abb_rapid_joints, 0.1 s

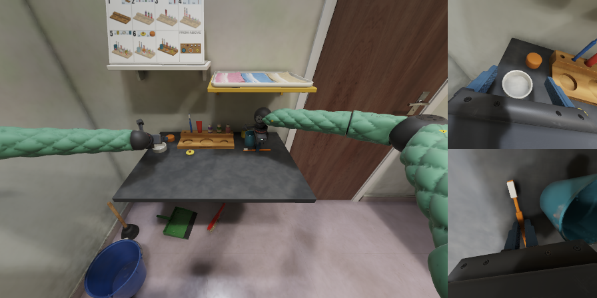R joints 93 39 -101 91 -90 78 -39, 868 -193 13, 5 0 -100, 100 2 5, 11. L joints 108 61 -124 115 23 -51 -88, 864 377 82, 86 8 -50, 9 -100 0, 99. Torso joints 539. Base. Head 0 34. Camera 151 2 515, 82 0 -57, 0 -100 0
T_ROB_R: MoveAbsJ [93.4,39.4,-101.3,91.3,-90.2,78.5,-39.1], vmax, fine, tool0;
T_ROB_R: g_MoveTo 11.1;
T_ROB_L: MoveAbsJ [108.4,61.3,-123.8,114.9,23.3,-51.4,-87.9], vmax, fine, tool0;
T_ROB_L: g_MoveTo 99.1;
Set_torso [538.7];
Set_base [0.0,0.0,0.0];
Set_head [0.0,34.5];

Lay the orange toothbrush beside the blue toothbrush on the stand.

T_ROB_R: MoveAbsJ [93.6,39.5,-101.2,91.4,-90.1,78.6,-39.1], vmax, fine, tool0;
T_ROB_R: g_MoveTo 0.0;
